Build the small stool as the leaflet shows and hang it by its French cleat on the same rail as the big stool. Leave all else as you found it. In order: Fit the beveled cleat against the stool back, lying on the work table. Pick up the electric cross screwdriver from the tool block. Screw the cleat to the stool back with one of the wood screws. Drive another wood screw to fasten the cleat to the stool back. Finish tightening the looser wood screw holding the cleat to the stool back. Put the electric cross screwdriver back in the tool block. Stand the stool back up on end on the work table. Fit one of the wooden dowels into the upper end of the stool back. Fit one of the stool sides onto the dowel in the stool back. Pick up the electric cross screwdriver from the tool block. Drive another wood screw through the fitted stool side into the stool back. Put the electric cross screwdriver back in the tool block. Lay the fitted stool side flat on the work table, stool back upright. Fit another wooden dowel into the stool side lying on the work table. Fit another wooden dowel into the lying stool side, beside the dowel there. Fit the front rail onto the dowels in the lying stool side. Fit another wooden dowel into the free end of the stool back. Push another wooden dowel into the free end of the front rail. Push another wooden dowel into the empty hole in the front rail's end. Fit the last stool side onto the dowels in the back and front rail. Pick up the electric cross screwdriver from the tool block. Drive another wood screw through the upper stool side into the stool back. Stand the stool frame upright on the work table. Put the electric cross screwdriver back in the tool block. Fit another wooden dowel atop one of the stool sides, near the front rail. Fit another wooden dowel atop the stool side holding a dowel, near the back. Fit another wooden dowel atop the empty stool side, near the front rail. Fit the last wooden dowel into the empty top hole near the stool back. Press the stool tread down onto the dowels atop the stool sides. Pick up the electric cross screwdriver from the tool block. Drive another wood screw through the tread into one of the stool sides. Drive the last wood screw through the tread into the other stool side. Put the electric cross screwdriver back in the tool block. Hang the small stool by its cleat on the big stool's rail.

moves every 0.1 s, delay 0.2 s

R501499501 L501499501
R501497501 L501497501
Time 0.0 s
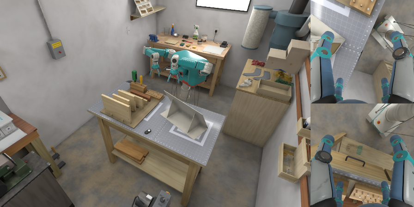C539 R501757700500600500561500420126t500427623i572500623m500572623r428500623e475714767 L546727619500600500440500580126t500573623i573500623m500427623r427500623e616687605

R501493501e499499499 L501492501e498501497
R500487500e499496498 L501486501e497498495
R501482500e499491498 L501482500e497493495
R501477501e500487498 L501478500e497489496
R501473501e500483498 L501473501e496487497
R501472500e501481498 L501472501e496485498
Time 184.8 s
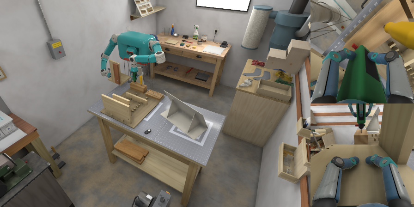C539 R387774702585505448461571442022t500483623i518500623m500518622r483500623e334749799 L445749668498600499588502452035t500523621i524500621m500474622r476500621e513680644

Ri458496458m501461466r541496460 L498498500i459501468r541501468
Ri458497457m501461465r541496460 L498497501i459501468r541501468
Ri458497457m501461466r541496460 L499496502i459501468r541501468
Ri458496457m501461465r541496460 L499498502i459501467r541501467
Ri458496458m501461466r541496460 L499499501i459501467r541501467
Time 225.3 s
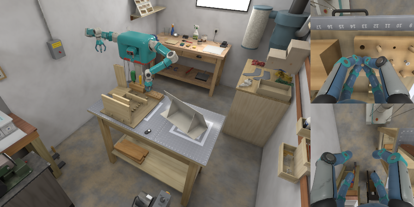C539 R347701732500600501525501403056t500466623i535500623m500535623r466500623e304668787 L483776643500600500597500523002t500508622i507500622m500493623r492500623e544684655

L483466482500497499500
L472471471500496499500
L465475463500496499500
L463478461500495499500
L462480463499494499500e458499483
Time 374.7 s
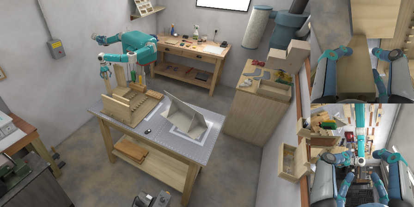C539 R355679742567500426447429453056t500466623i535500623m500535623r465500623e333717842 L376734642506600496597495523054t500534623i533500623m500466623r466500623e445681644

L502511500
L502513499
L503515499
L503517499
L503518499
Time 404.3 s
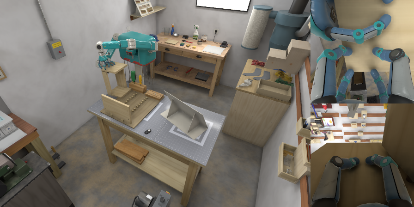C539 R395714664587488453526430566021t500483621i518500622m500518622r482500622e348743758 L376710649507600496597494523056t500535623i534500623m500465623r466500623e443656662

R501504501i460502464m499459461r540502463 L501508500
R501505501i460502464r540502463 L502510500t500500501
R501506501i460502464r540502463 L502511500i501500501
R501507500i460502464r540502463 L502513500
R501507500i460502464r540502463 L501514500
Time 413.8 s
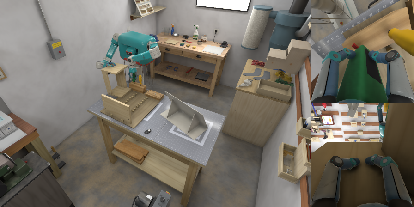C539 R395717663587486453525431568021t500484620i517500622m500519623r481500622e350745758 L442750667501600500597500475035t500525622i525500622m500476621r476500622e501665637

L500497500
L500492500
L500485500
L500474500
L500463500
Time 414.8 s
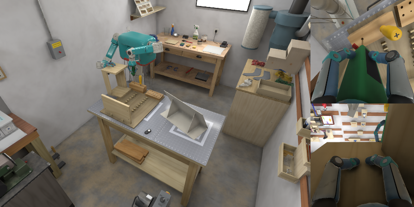C539 R395717663587486453525431568021t500484620i517500622m500519623r481500622e350745758 L443728666500600500597500475035t500525622i525500622m500477621r477500621e507655641

L519443491500498500500e532483517
L521443490500497500500e530487517
L522444489500497500500e527490516
L523450489500498500500e524494515
L524458488500498500500e522498513
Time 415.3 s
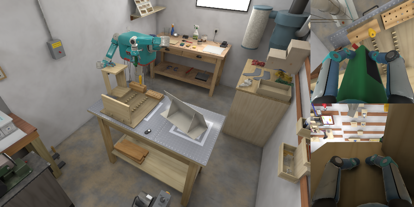C539 R395717663587486453525431568021t500484620i517500622m500519623r481500622e350745758 L452698662500600500598500480035t500525622i525500622m500477621r477500621e522645650

L527471486500497499500e523503511
L530486485500497499500e525508510
L534503483500497500500e530514512
L537517482500497500500
L539528481500497500500
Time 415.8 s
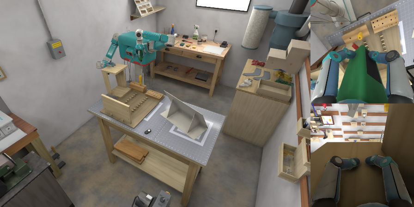C539 R395717663587486453525431568021t500484620i517500622m500519623r481500622e350745758 L467683655500600500599500485035t500525622i525500622m500477621r477500621e536645657

L540535480500497499500
L541538479500497499500
L541538480500497500500
L541538480499497500500
L540538480499497500500
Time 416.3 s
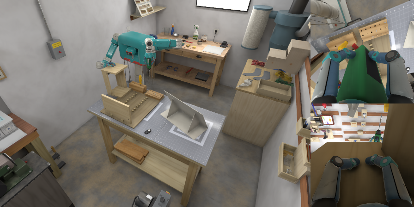C539 R395717663587486453525431568021t500484620i517500622m500519623r481500622e350745758 L488701644500600501600500490035t500525622i525500622m500477621r477500621e554657667

L541538480500497500500
L540537480500498500500e512509518
L536533482499498499500e509508513
L531527485499498499500
L522519489500498500500
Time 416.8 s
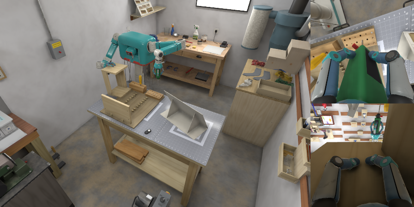C539 R395717664587486453525431568021t500484620i517500622m500519623r481500622e350745758 L510723633500600501600500495035t500525622i525500622m500477621r477500621e564663680

L513511493
L505503497
hold
L500498500
hold
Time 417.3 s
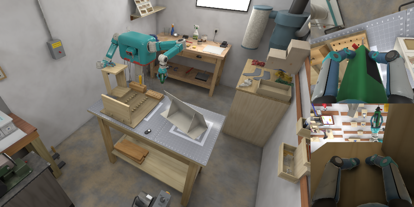C539 R395717664587486453525431568021t500484620i517500622m500519623r481500622e350745758 L519731629500600500600500497035t500525622i525500622m500477621r477500621e566664683

hold
L499504499
L499511498
L499517498
L499520498
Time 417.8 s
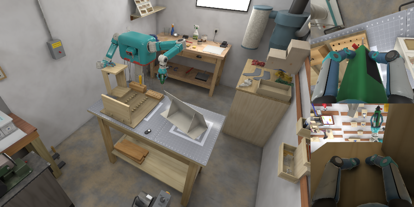C539 R395717664587486453526431568021t500484620i517500622m500519623r481500622e350745758 L519732629500600500600500497035t500525622i525500622m500477621r477500621e566664682

L499516499i457501465m501539470
L499509499i457501465m501539470
L500503500t500469480m501539471r540501470
Lm501539471r540501470
Li457501465m501539470r540501469
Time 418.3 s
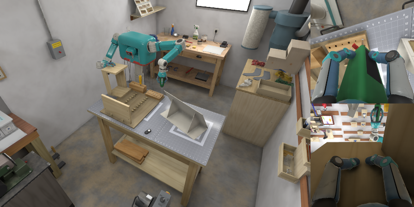C539 R395717664587486453525431568021t500484620i517500622m500519623r481500622e350745758 L518741628500600500600500497035t500525622i525500622m500477621r477500621e564663679

Li457501465m501539470r540501469
Li457501465m501539470r540501469
Lm501539471r540501470
L500500500i457501466m501539471r540501470
L500501500i457501465m501539470r540501470
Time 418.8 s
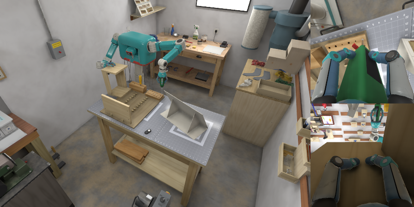C539 R395717664587486453525431568021t500484620i517500622m500519623r481500622e350745758 L518741629500600500600500497035t500525622i525500622m500477621r477500621e564663679

L500501500i457501465m502539470r540501470
L500501500i457501465m502539470r540501470
L500501500i457501465m502539471r540501470
L500501500i457501466m502539471r540501470
Li457501466m502539471r540501470
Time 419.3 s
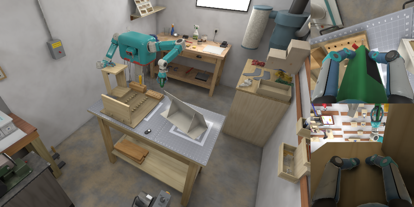C539 R395717664587486453525431568021t500484620i517500622m500519623r481500622e350745758 L518742629500600500600500497035t500525622i525500622m500477621r477500621e564663679

Li457501465m502539471r540501470
L500501500i457501465m502539471r540501470
Li457501465m502539471r540501470
L500501500i457501465m502539471r540501470
Li457501465m502539471r540501470
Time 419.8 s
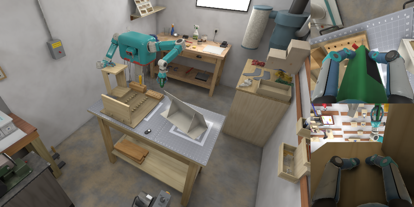C539 R395717664587486453525431568021t500484620i517500622m500519623r481500622e350745758 L518742629500600500600500497035t500525622i525500622m500477621r477500621e564663678

Li457501465m502539471r540501470
Li457501465m502539471r540501470
Li457501465m502539471r540501470
Li457501465m502539471r540501470
Li457501465m502539471r540501470
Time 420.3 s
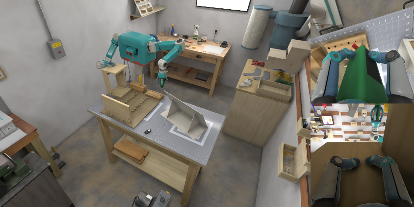C539 R395717664587486453525431568021t500484620i517500622m500519623r481500622e350745758 L518742629500600500600500497035t500525622i525500622m500476621r477500621e564663678

L501496500i457501465m502539471r540501470
L501490500i457501465m502539471r540501470
L499478500i457501465m502539471r540501470
L498467501i457501465m502539471r540501470
L490461504i457501465m502539471r540501470
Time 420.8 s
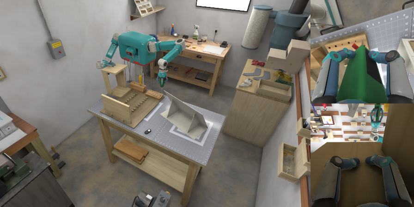C539 R395717664587486453525431568021t500484620i517500622m500519623r481500622e350745758 L518740629500600501600500497035t500525622i525500622m500476621r477500621e564663679

L480460508499500499500i457501465m502539471r540501470
L469461512i457501465m502539471r540501470
L461462516i457501465m502539471r540501470
L456464518i457501465m502539471r540501470
L456464518500500500500i457501465m502539471r540501471
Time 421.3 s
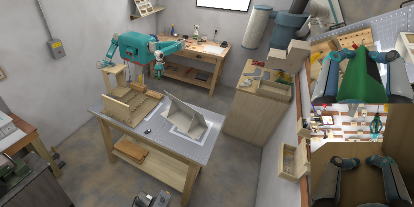C539 R395717664587486453525431568021t500484620i517500622m500519623r481500622e350745758 L508720633501600499600499497035t500525622i525500622m500477621r477500621e564662680

L456464518500500499500i457501465m502539471r540501471
L455464518i457501465m502539471r540501471
L455464518499500500500i457501465m502539471r540501471
L456464518499500500500i457501465m502539471r540501471e465480475
L456464519i457501465m502539471r540501471e461476478
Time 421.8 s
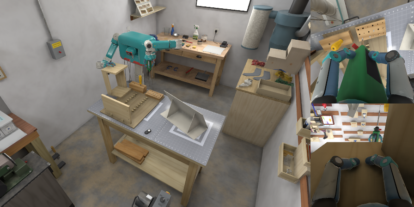C539 R395717664587486453525431568021t500484620i517500622m500519623r481500622e350745758 L484701642502600498600498497035t500525622i525500622m500477621r477500622e553657666

L456464518500500500500i457501465m502539471r540501471e458476481
L456465518500500499500i457501465m502539471r540501471e455476484
L456465518499500499500i457501465m502539471r540501471e453475489
L456464519t500469479i457501464m502539471r540501470e453474494
L456464519i457501464m502539471r540501470e453475498
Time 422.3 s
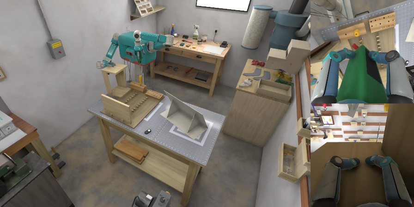C539 R395717664587486453525431568021t500484620i517500622m500519623r481500622e350745758 L460683652504600497600496497035t500525622i525500622m500477621r477500622e532645654

L456466518i457501464m502539471r540501470e451477502
L455468518499500500500i457501465m502539471r540501471e450479506
L453474519499500499500i457501465m502539471r540501471e449481509
L451482521i457501464m502539471r540501470e449484512
L450491521499501500500i457501464m502539471r540501471e449489513
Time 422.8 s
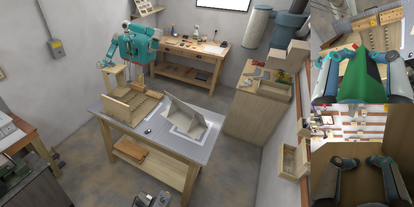C539 R395717664587486453525431568021t500484620i517500622m500519623r481500622e350745758 L435665662504600495600496498035t500525622i525500622m500476621r477500621e505632654

L448498521i457501464m502539471r539501471e448494515
L453504518499500500500i457501464m502539471r539501471e454498515
L462509515i457501464m502539471r540501471e463502512
L478508509i457501464m502539471r539501471e478503506
L492503503i457501464m502539471r539501471e492501502
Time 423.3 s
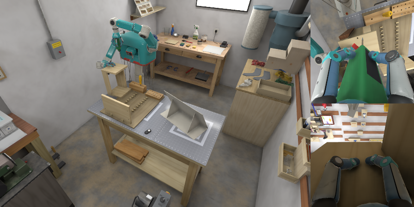C539 R395717664587486453525431568021t500484620i517500622m500519623r481500622e350745758 L409664673506600494600494497035t500525622i525500622m500476621r477500621e477627661

Li457501464m502539471r539501471
Li457501464m502539471r539501471
Li457501464m502539471r539501471
Li457501464m502539471r539501471
Li457501464m502539471r539501471
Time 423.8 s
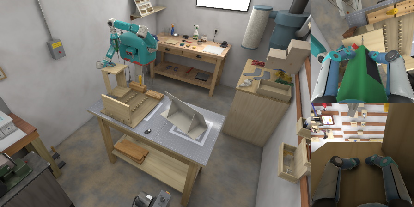C539 R395717664587486453525431568021t500484620i517500622m500519623r481500622e350745758 L405666674505600494600494497035t500525622i525500622m500476621r477500621e471627663

Li457501464m502539471r539501471
L501502500i457501464m502539471r539501471
L502507501i457501464m502539471r539501471
L503509501i457501464m502539471r539501471
L502509500i457501464m502539471r539502471
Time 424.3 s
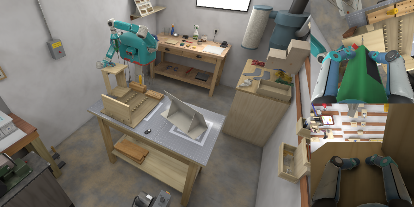C539 R395717664587486453525431568021t500484620i517500622m500519623r481500622e350745758 L405667674505600494600495497035t500525622i525500622m500476621r477500621e471627663

L501508499i457501463m502539471r539502471
L501507499i457501463m502539471r539502471
L501506500i457501463m503539471r539502471
L501505500i457501464m503539471r539502471
Li457501463m503539471r539502471
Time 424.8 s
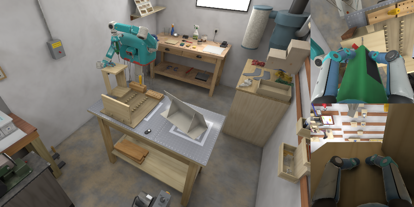C539 R395717664587486453525431568021t500484620i517500622m500519623r481500622e350745758 L406672674505600494600494497035t500525622i525500622m500476621r477500621e472629660

Li457501463m503539471r539502471
Li457501463m503539471r539502471
Li457501463m503539471r539502471
L500499500i457501463m503539471r539502471
L501501500i457501463m503539471r539502471
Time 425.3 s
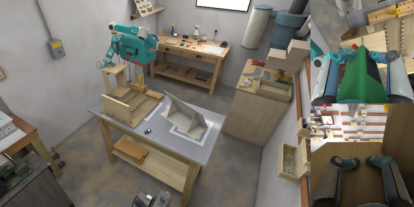C539 R395717664587486453525431568021t500484620i517500622m500519623r481500622e350745758 L406674674505600494600494497035t500525622i525500622m500476621r477500621e472630660

L501504500i457501463m503539471r539502471
L501505499i457501463m503539471r539502471
L500505499i457501463m503539471r539502471
L501506499i457501463m503539471r539502471
L501508499i457501464m503539472r539502472
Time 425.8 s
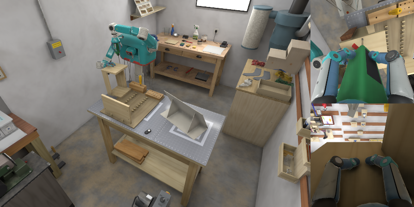C539 R395717664587486453525431568021t500484620i517500622m500519623r481500622e350745758 L406676674505600494600495497035t500525622i525500622m500476621r477500621e473630659

L500509498i457501464m503539472r539502472
L500510498t500469480i457501464m503539472r539502472
Li458500467m500540469r540500468
L501511498
hold
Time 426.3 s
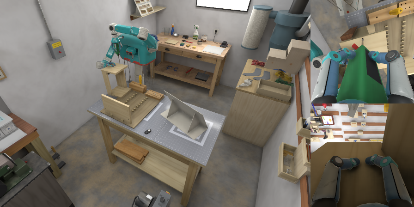C539 R395717664587486453526431568021t500484620i517500622m500519623r481500622e350745758 L406676674505600494600495498035t500525621i525500622m500477621r476500621e473631659

hold
hold
L500510498
L500511498
hold
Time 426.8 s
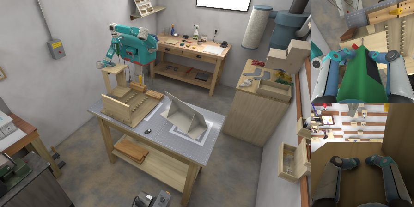C539 R395717664587486453526431568021t500484620i517500622m500519623r481500622e350745758 L406676674505600494600495498035t500525621i525500622m500477621r477500621e473631659

hold
L501510498
L501511498
hold
hold
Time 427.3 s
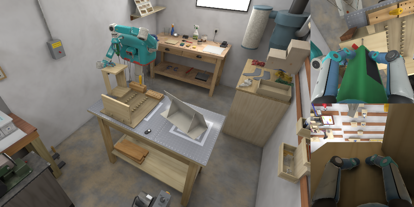C539 R395717664587486453526431568021t500484620i517500622m500519623r481500622e350745758 L406677675505600494600495498035t500525621i525500622m500477621r477500621e473631659

hold
hold
Ri461499465m501459462r540499464 L500511498
hold
hold
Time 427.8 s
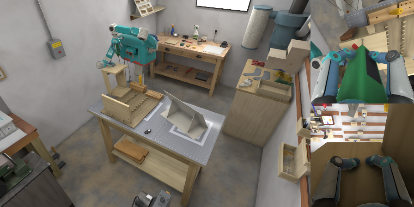C539 R395717664587486453526431568021t500484620i517500622m500519623r481500622e350745758 L406677674505600494600495498035t500525621i525500622m500477621r477500621e473631658

L501511498
hold
hold
hold
L500511497
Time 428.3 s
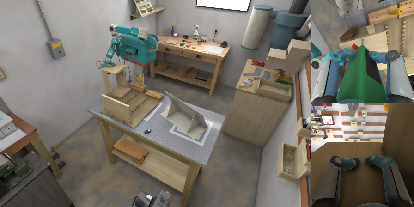C539 R395717664587486453526431568021t500484620i517500622m500519623r481500622e350745758 L406678675505600493600495498035t500525621i525500622m500477621r477500621e473631658

hold
hold
L501511498
hold
hold
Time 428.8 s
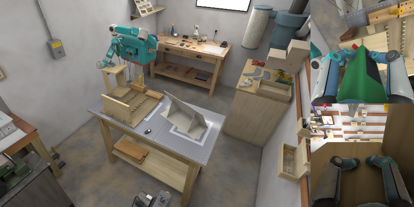C539 R395717664587486453526431568021t500484620i517500622m500519623r481500622e350745758 L406678674505600494600495498035t500525621i525500622m500477621r477500621e473632658

hold
L500511498
hold
hold
L501511498
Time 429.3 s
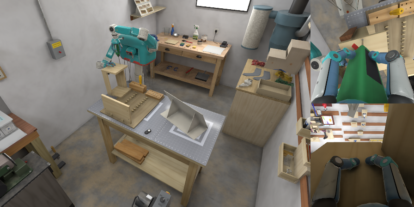C539 R395717664587486453526431568021t500484620i517500622m500519623r481500622e350745758 L406678674505600494600495498035t500525621i525500622m500477621r477500621e473632658

hold
hold
L500511497
hold
L501511498
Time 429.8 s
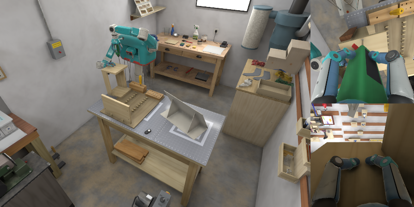C539 R395717664587486453526431568021t500484620i517500622m500519623r481500622e350745758 L406679674505600494600495498035t500525621i525500622m500477621r477500621e473632658

L501511498
hold
hold
hold
hold
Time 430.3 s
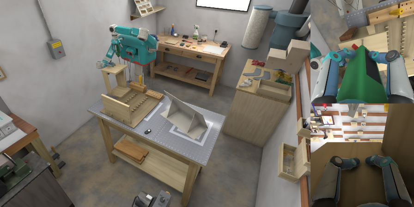C539 R395717664587486453526431568021t500484620i517500622m500519623r481500622e350745758 L406679674505600494600495499035t500525621i525500622m500477621r477500621e473632658

L500500498
L502491499500504499500
L514484500501510500500
Ri461499464m501459462r540499464 L529482501502518501500
L542490500502525502500
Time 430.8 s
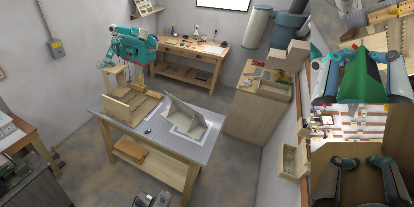C539 R395717664587486453525431568021t500484620i517500622m500519623r481500622e350745758 L407677674506600494600494495035t500525621i525500622m500477621r477500621e473632658

R501506500 L546501499502529502500e546509484
R501503500 L541516499503531502500e543515483
R501498500 L532527499503530502500e535520483
R501493500 L521526499502523502500e523519487
R499488501 L513518500502515501500e514513492
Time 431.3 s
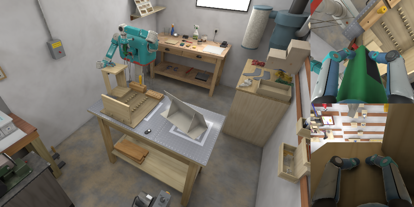C539 R395717664587487453526431568021t500484621i517500622m500519623r482500622e350745758 L428679674499600498585499448035t500525621i525500622m500477621r477500621e493635651

R491481507 L506508502501508500500
R482476514501500500500
R477476516503502500500e477491511 L501498504
R478477513506505500500
R487479505511508501500
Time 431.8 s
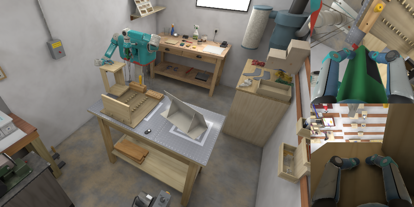C539 R389711666587489452527430566021t500484621i518500622m500518623r482500622e346743759 L432686674498600500573502432035t500525621i525500622m500477621r477500621e500641647

R497481496515511501500i461499464m501459463r540499464
R501483492516512501500i461499464m501459463r540499464
R500484492516513501500i461499464m501459463r540499464
R499486492517513501500i461499464m501459463r540499465
R498486492517512501500i461499464m501459463r540499464
